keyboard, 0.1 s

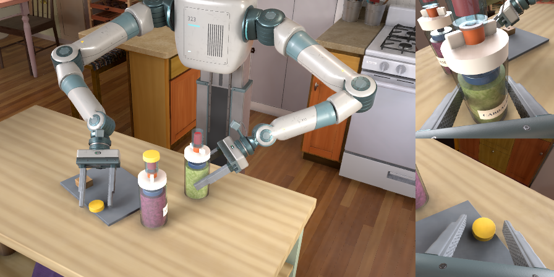R -312 859 1059, 5 60 -80, -100 0 -6, 72. L -19 823 1153, -84 47 -27, -31 0 95, 79. Base. Camera 887, 1 51 86, 100 -3 0

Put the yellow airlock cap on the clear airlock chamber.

R> a1 x40 L> x3
